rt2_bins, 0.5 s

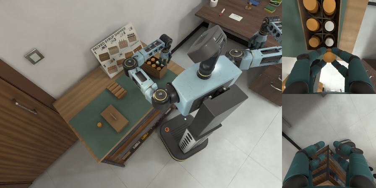R 189 -647 169, 0 0 -100, -95 32 0, 20, tips 19 -18 131, 19 18 131, -19 18 131, -19 -18 131. L 427 -18 168, 0 0 -100, 38 -92 0, 11, tips 19 14 131, 19 -14 131, -19 -13 131, -19 14 131. Base. Camera -236 411 1148, 46 -12 -88, -46 -88 -12

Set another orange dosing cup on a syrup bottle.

0 128 128 128 128 128 128 209 128 128 128 128 128 128 128 128 128 128 128 128 146 136 117 113 146 127 255 128 128 128 128 128 128 128 128 128 128 128 128 128 128 128
